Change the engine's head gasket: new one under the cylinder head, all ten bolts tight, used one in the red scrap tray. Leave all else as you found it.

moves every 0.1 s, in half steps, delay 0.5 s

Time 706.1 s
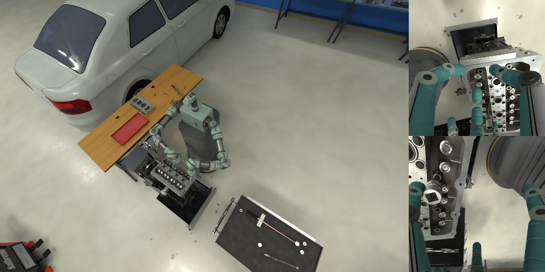C559 R409884404513599505576486564142t500410643i571541647m429541647e358829455 L438877366491598483476481405045t500530646i526485646m474485646e509843385

R434496527t500495498
R433496515t500488496
R469496493t500485495
R520498482t500495498
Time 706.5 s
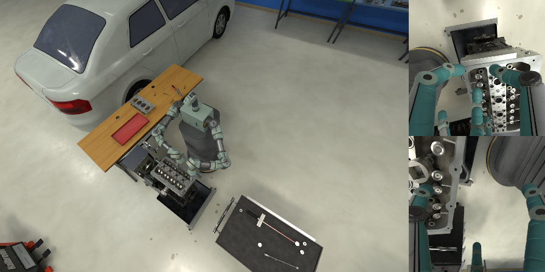C559 R413884405513599505575486564142t500420648i571541647m429541647e359829455 L439877366491598483476481405045t500530646i526485646m474485646e509843385

R555498472t500501500
R564498473
R564496481
R560498496t500509504
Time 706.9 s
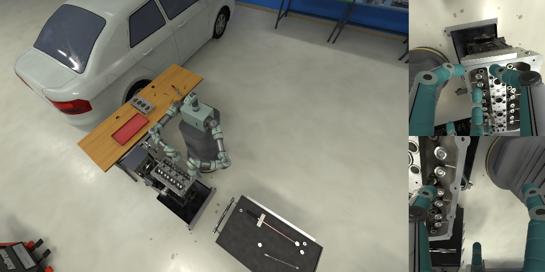C559 R403884409514599505575486565142t500421648i571541647m429541647e350829461 L439876367491598483476481405045t500530646i526485646m474485646e508843385

R521498512t500512505
R474498525
R443496532t500501500
R439496535t500498499
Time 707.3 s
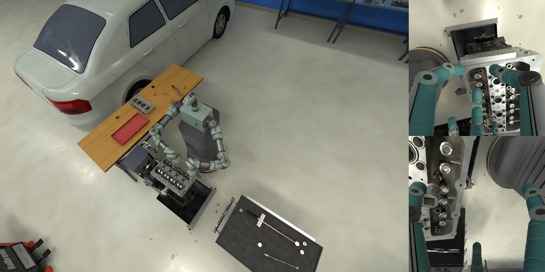C559 R407884405513599505576486564142t500410643i571541647m429541647e356828457 L438877366491598483476481405045t500530646i526485646m474485646e509843385

R432496525t500491497
R429496513t500484495
R444496502t500480494
hold
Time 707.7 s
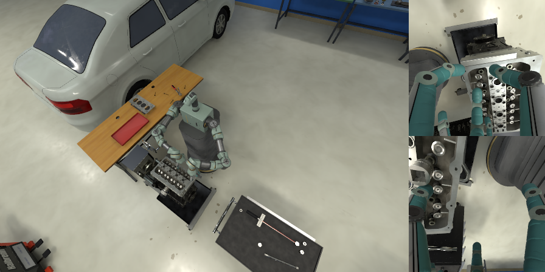C559 R412884405514599505575486565142t500423648i571541647m429541647e357829456 L439877366491598483476481405045t500530646i526485646m474485646e509843385

Rt500500501
R502496504t500504502
hold
R502498504
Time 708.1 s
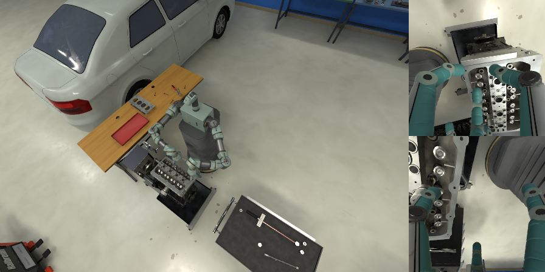C559 R402883410514599505575486565142t500419647i571541647m429541647e349829462 L438876367491598483476481405045t500530646i526485646m474485646e508843385

R521498494t500501500
R546500483
R562498473
R561498471
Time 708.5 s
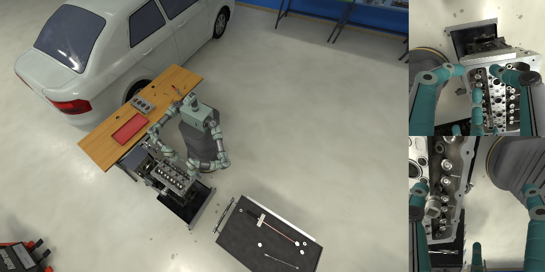C559 R400883409514599505575486564142t500416647i571541647m429541647e349828462 L439877366491598483476481405045t500530646i526485646m474485646e509843385

R566496481
R564500495t500511505
R528498515t500515506
R479496526t500511504
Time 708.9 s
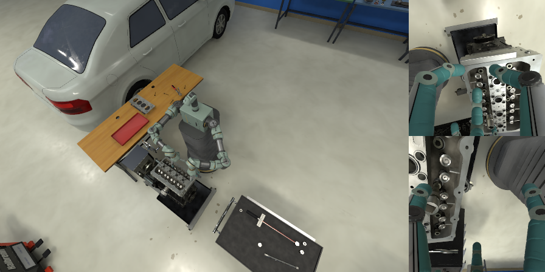C559 R403883408514599506575486564142t500418647i571541647m429541647e351828460 L438877367492598483476481405045t500530646i526485646m474485646e509843385

R443494534t500501500
R437496535t500497499
R434498525t500492498
R437496509t500487496
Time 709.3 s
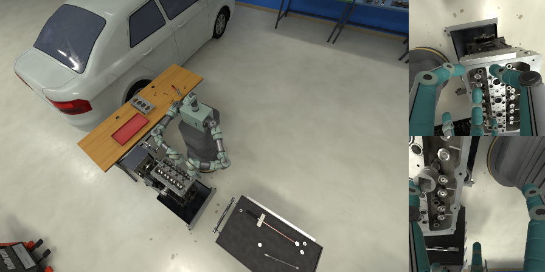C559 R413884403513599506575486564142t500412644i571541647m429541647e360828454 L438877366491598483476482405045t500530646i526485646m474485646e509843385

R477496492t500488496
R524496483t500498499
R556498476t500501500
R562498473
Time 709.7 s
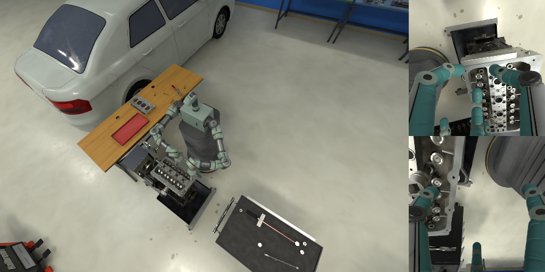C559 R408883409514599505575486565141t500429650i571541647m429541647e352828459 L439876367491598483476481405045t500530646i526485646m474485646e509843385

R560500480t500503501
R559500492t500508504
R521500510t500510505
R476496525t500504502
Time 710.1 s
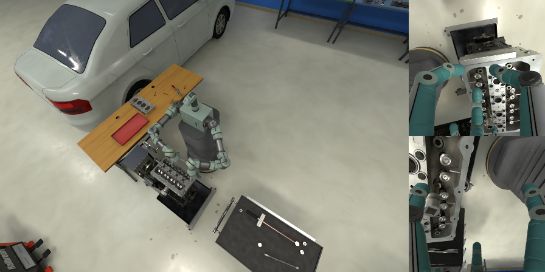C559 R405883407514599506575486564142t500416646i571541647m429541647e354828458 L438877366492598483476481405045t500530646i526485646m474485646e509843385

R443496534t500500499
R439496535
R434496527t500495498
R437494513t500488497
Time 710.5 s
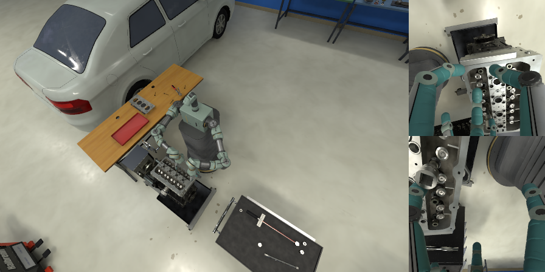C559 R415884404513599506575486564142t500417647i571541647m429541647e361828454 L438877366491598483476481405045t500530646i526485646m474485646e509843385

R473496493t500487496
R522498482t500496499
R556498474t500501500
R562496473
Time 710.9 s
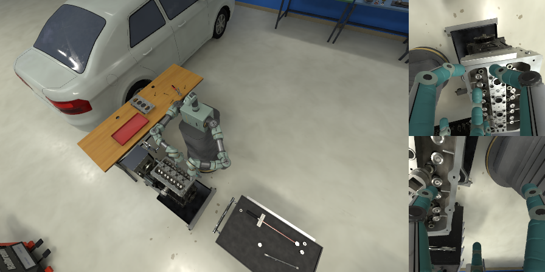C559 R410883408514599505574486565142t500428649i571541647m429541647e354828458 L439877366491598483476481405045t500530646i526485646m474485646e509843385

R564496481t500505502
R562498494t500511504
R524500514t500513505
R476498525
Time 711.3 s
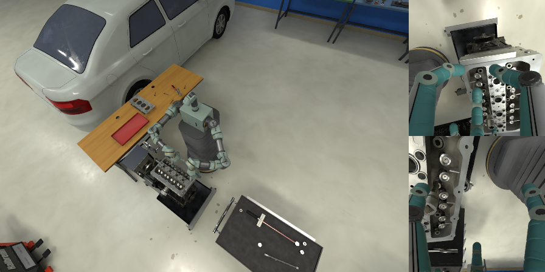C559 R403883408514599505575486564142t500415646i571541647m429541647e351828460 L438877366492598483476481405045t500530646i526485646m474485646e508843385

R443496532t500500501
R437496535t500497500
R432496525t500491497
R435496513t500485495
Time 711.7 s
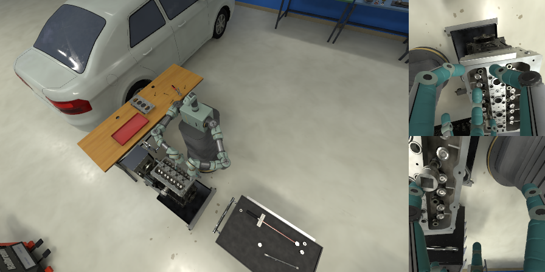C559 R414883403514599506575486564142t500415645i571541647m429541647e360827454 L438877366491598483476482405045t500530646i526485646m474485646e509843385

R471496491t500482493
R522498480t500492497
R555498472t500501500
R562498473t500504501
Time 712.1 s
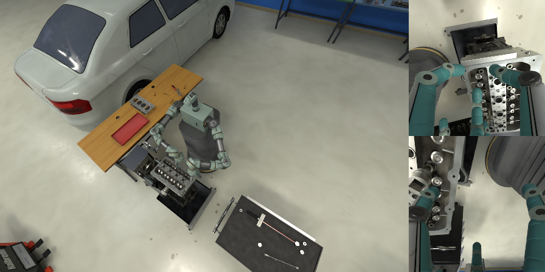C559 R410883408514599506574486565140t500430651i571541647m429541647e354828458 L439876367491598483476481405045t500530646i526485646m474485646e509843385

R565496483t500507503
R562498496t500512505
R526498515t500515507
R477498527
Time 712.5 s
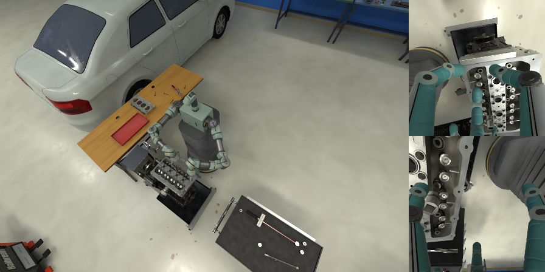C559 R404883407514599506575486564142t500413645i571541647m429541647e354827458 L438877366492598483476482405045t500530646i526485646m474485646e509843385

R443498534t500501500
R437498533t500497499
R434496525t500492497
R437496511t500486495
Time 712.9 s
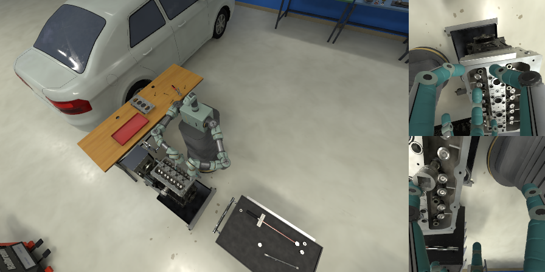C559 R415883403513599506575486564142t500417646i571541647m429541647e361827454 L439877366491598483476481405045t500530646i526485646m474485646e509843385

R477494492t500488495
R524496483t500498499
R558496474
R562498473t500503501
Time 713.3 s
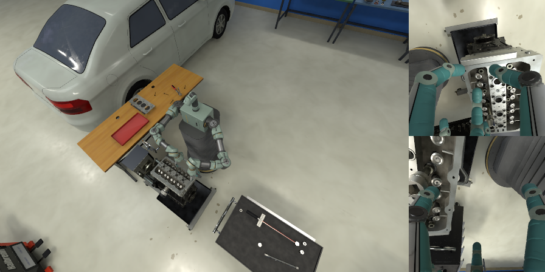C559 R410883408514599505575486565141t500429650i571541647m429541647e354827458 L439876367491598483476481405045t500530646i526485646m474485646e509843385

R560498480
R558502494t500508504
R521500512t500510505
R474498525t500503502
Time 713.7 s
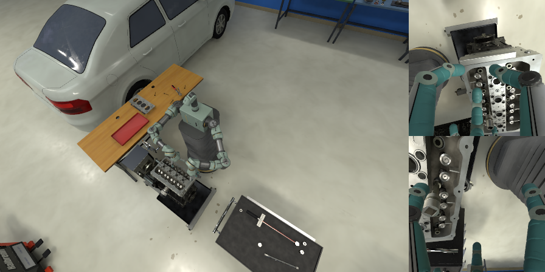C559 R403883408514599505575486564142t500415645i571541647m429541647e351827460 L438877366492598483476481405045t500530646i526485646m474485646e509843385

R443494532t500499500e452512525
R437496535t500498499
R434498527t500494497
R431494513t500488495
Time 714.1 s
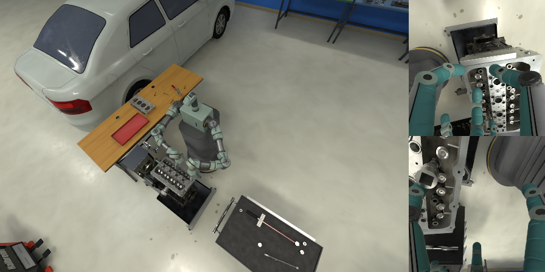C559 R415883404513599506575486564142t500418646i571541647m429541647e361827454 L439877366491598483476481405045t500530646i526485646m474485646e509843385

R448494501t500485494
Rt500494498
Rt500500501
Rt500503502
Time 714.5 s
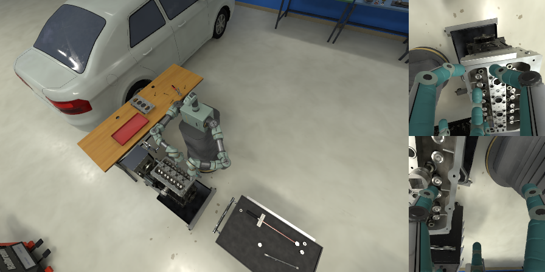C559 R409883409514599506574486566141t500429651i571541647m429541647e352828459 L439877367491598483476481405045t500530646i526485646m474485646e508843384

R503496506t500503501
R500498504
R517498494
R541500484
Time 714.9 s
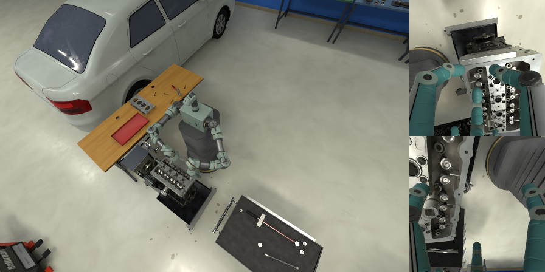C559 R400882409514599505575486564142t500415645i571541647m429541647e349828462 L438877366492598483476482405045t500530646i526485646m474485646e509843384

R558500474
R559498472
R564498479
R566500493t500510505
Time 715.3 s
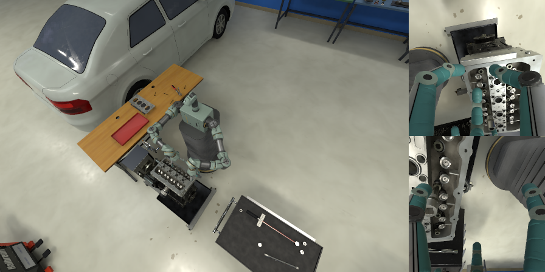C559 R401882410514599505575486564142t500418647i571541647m429541647e349828462 L439877366491598483476481405045t500530646i526485646m474485646e509843384

R533500513t500514506
R483498526t500511505
R445496534t500501500
R435496535t500497499
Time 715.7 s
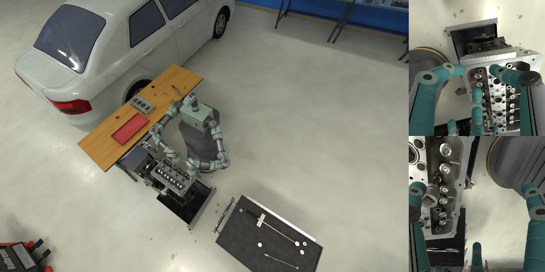C559 R407882405513599505576487563142t500409643i571541647m429541647e356828457 L438877366492598483476481405045t500530646i526485646m474485646e509843384

R432498525t500492497
R433496511t500485495
R467498491t500482494
R518498482t500489495
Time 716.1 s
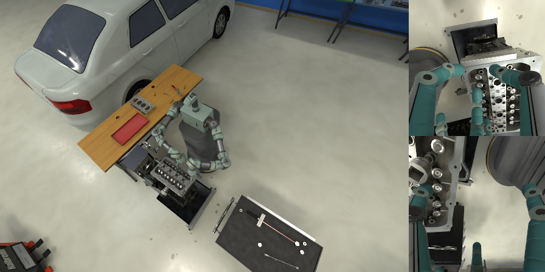C559 R414883405513599505575487564142t500421648i571541647m429541647e359828455 L439877366491598483476481405045t500530646i526485646m474485646e509843384

R554498474t500499500
R562496473t500503501
R562496481t500507503
R560500494t500511505
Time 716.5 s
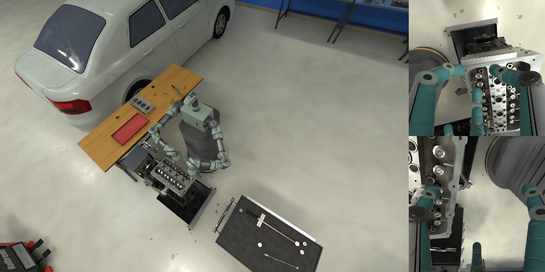C559 R404882410514599505575486565142t500424649i571541647m429541647e350828461 L438876367491598483476481405045t500530646i526485646m474485646e508843384

R523500510t500511505
R478498520t500503501
R447496532t500499499
R439496536
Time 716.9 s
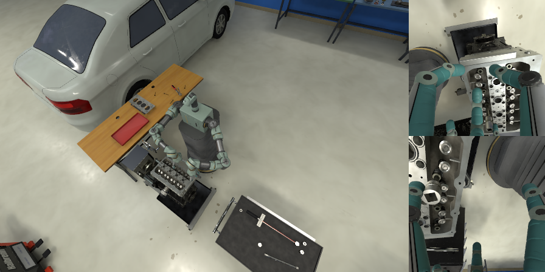C559 R408882405513599505576486564142t500409643i571541647m429541647e356827457 L438877366491598483476481405045t500530646i526485646m474485646e509843384

R437496529
R433494515t500490497
R467496495t500487496
R518498482t500495498
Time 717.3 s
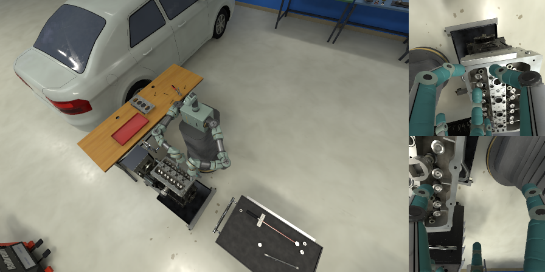C559 R412882405513599505575486564142t500420648i571541647m429541647e357828456 L439877366491598483476481405045t500530646i526485646m474485646e508843384

R554498474t500500499
R561498471t500502501
R562498479
R564500493t500509505
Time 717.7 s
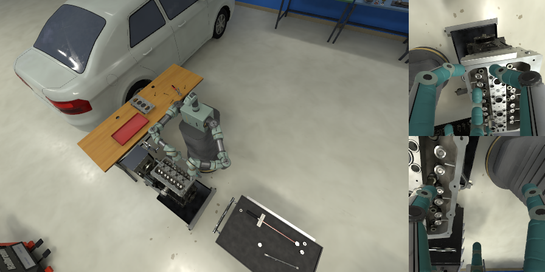C559 R404882410514599505575486565142t500421648i571541647m429541647e350828461 L439876367491598483476481405045t500530646i526485646m474485646e508843384

R527500511t500513506
R480498524t500508503
R445496532t500501500
R439496535t500498499
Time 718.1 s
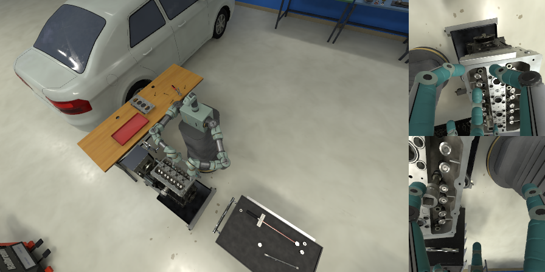C559 R407882405513599505576486563142t500410643i571541647m429541647e356827457 L438877366491598483476481405045t500530646i526485646m474485646e509843384

R434496527t500492497
R433494513t500486495
R465496494t500482494
R516498480
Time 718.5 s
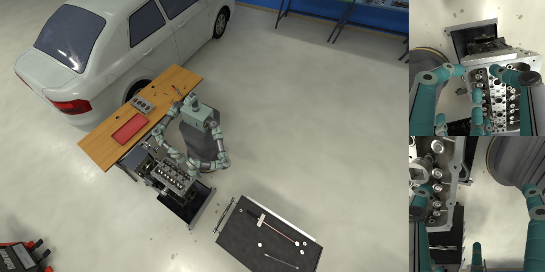C559 R413882406514599505575486565142t500422649i571541647m429541647e357827456 L439877366491598483476481405045t500530646i526485646m474485646e509843384

R554498474t500499500
R562496473t500503501
R564496481t500507503
R564500493t500512505
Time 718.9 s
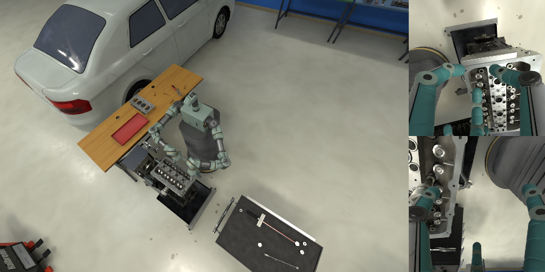C559 R404882410514599505575486565142t500423649i571541647m429541647e350827461 L439876367491598483476481405045t500530646i526485646m474485646e508843384

R530500513t500515507
R481498526t500511504
R445494532t500501500
R437496535t500497499
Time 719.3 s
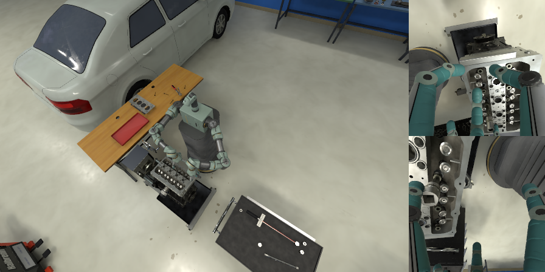C559 R407882405513599505576486563142t500408642i571541647m429541647e356827457 L438877366491598483476482405045t500530646i526485646m474485646e509843384

R434496525t500492497
R435496513t500487496
R473496495t500487495
R520498484t500497499
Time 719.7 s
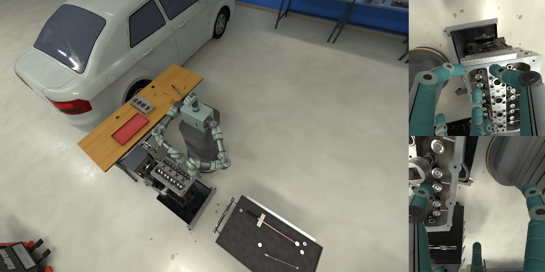C559 R414882405513599505575486564142t500421648i571541647m429541647e359827455 L439877366491598483476481405045t500530646i526485646m474485646e509843384

R556498476t500501501
R562496473t500503501
R560498480
R559500492t500508503
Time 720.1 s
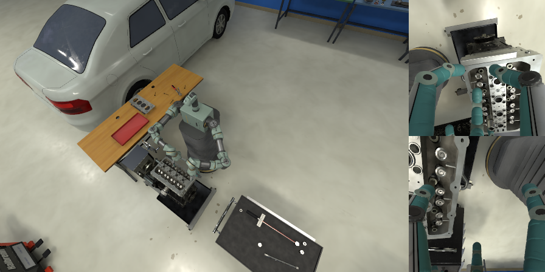C559 R404882410514599505575486564142t500419647i571541647m429541647e350827461 L438876367491598483476481405045t500530646i526485646m474485646e508843384

R525500509t500511504
R480496522t500504502
R447494532t500500501
R439496535t500498500
